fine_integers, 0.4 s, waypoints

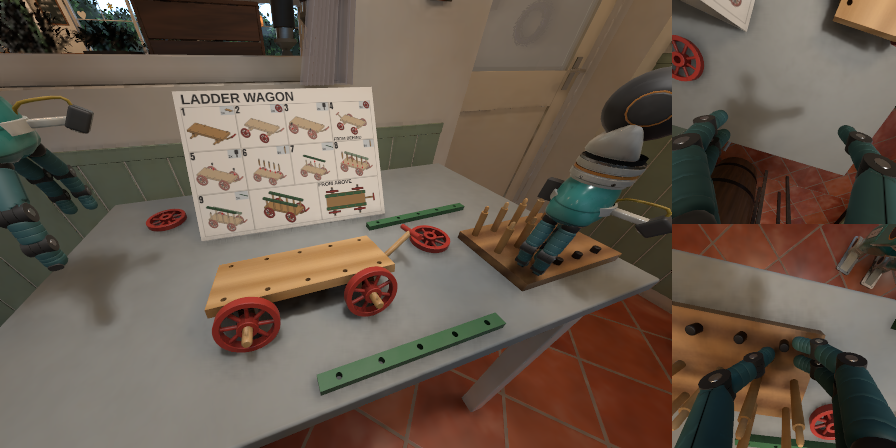R 455 -363 778, 1 0 -100, -49 87 -1, 19, tips 0 -19 146, 12 17 147, -12 18 147. L 444 327 882, 1 0 -100, -85 -53 0, 122, tips 0 70 145, 12 -69 147, -12 -69 147. Base. Head -3 36. Camera 196 -4 1049, 81 -4 -58, -5 -100 0
45464,-36313,77775,-7867,30291,-46,1907,0,-1872,14591,1151,1704,14652,-1152,1785,14672,44437,32655,88227,27455,-15248,119,12167,0,6972,14504,1152,-6908,14651,-1152,-6903,14653,0,0,0,-511,6203

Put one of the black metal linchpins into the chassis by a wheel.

45433,-36310,77425,-7864,30285,-55,166,0,-873,14592,1151,862,14655,-1152,938,14676,44426,32653,88243,27456,-15248,123,12125,0,6932,14518,1152,-6898,14659,-1152,-6894,14661,8,8,-5,-526,6192
